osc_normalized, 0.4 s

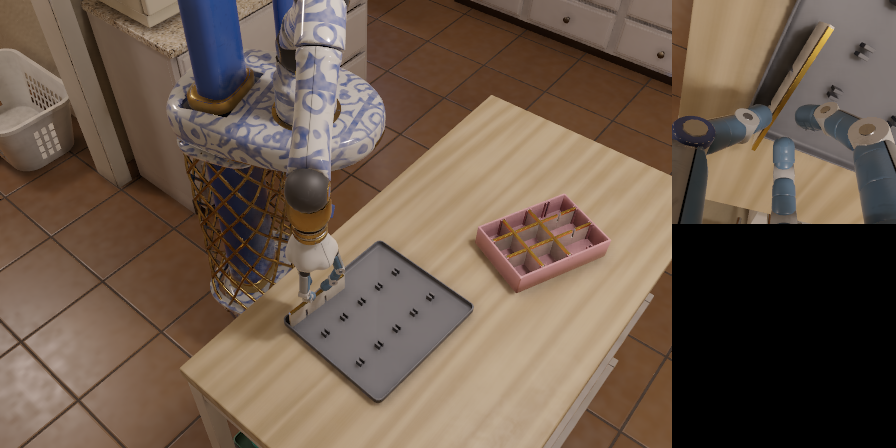R 279 -430 83, 0 0 -100, 91 -41 0, 21, tips 0 -19 147, 16 9 147, -16 9 146. Base. Camera 641 -1093 1085, -29 61 -74, 91 40 -2

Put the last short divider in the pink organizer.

[0.001, -0.002, -0.024, 0.000, 0.000, 0.000, 0.69, 0.000, 0.000, 0.000, 0.000, 0.000, 0.000, 0.000, 0.000, 0.000, 0.000, 0.000, 0.000]
